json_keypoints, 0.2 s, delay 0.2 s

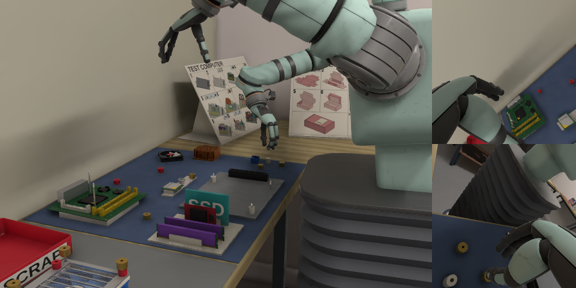R 323 -328 72, 0 1 -100, -63 78 0, 25, tips 12 21 105, 20 58 105, 5 58 105. L 461 -33 343, 0 0 -100, -100 0 0, 81, tips 13 10 103, 18 -89 104, 3 -90 105. Base. Camera 82 979 449, 28 -92 -27, -96 -29 0
{"right": {"points": [322.2, -328.5, 191.6, 336.8, -344.9, 71.5, 308.5, -310.2, 71.7], "thumb": [12.4, 20.7, 104.7], "index": [19.6, 57.8, 105.2], "middle": [5.3, 58.2, 105.1]}, "left": {"points": [461.5, -33.6, 463.2, 410.9, -33.4, 343.3, 511.5, -33.4, 343.1], "thumb": [12.7, 10.3, 103.3], "index": [17.8, -89.0, 104.3], "middle": [3.4, -89.5, 105.3]}, "base": [0.0, 0.0, 0.000]}

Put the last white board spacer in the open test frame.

{"right": {"points": [326.7, -369.9, 169.8, 341.4, -387.4, 49.9, 313.0, -352.8, 49.7], "thumb": [12.6, 20.9, 103.8], "middle": [5.2, 58.4, 104.9]}, "left": {"points": [461.4, -33.8, 463.4, 410.9, -33.6, 343.5, 511.5, -33.6, 343.3]}, "base": [-0.1, 0.1, 0.000]}
